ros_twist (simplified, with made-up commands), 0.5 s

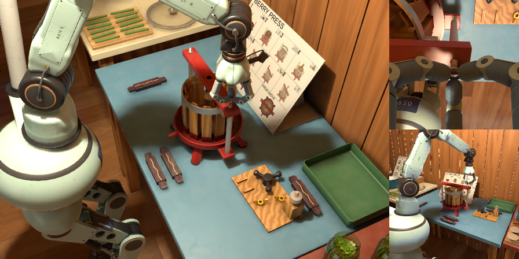R 410 -217 280, 0 0 -100, -47 -88 0, 10, tips 0 -13 133, 12 7 133, -11 6 133. Base. Camera -53 -998 1136, 28 62 -73, 91 -42 -1

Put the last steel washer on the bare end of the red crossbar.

twist: {linear: {x: -0.005, y: 0.000, z: -0.017}, angular: {x: 0.00, y: 0.00, z: 0.00}}
gripper: {position: 0.000}
thumb: {thumb_x: 0.000, thumb_y: 0.000, thumb_z: 0.000}
index: {index_x: 0.000, index_y: 0.000, index_z: 0.000}
middle: {middle_x: 0.000, middle_y: 0.000, middle_z: 0.000}
cmd_vel: {linear: {x: 0.000, y: 0.000}, angular: {z: 0.000}}
